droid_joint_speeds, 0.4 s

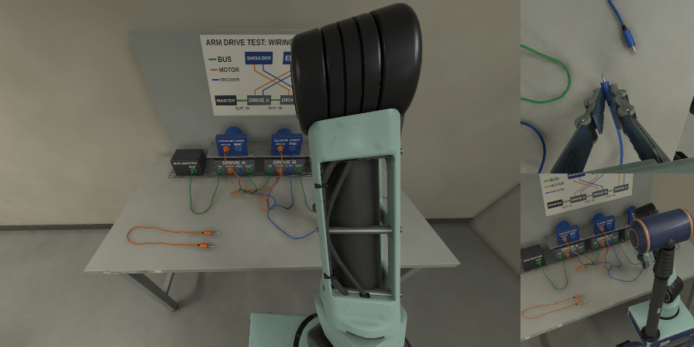R joints -30 25 -39 134 9 16 44, 412 -98 55, 16 -24 -96, -84 -54 0, 12. Torso joints 321. Base. Camera 4 138 663, 74 3 -67, 4 -100 0

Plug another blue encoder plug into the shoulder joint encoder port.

[-1.02, -0.55, -0.65, -0.15, -0.62, 0.71, 0.57, 1.00, 0.000, 0.000, 0.000, 0.000]
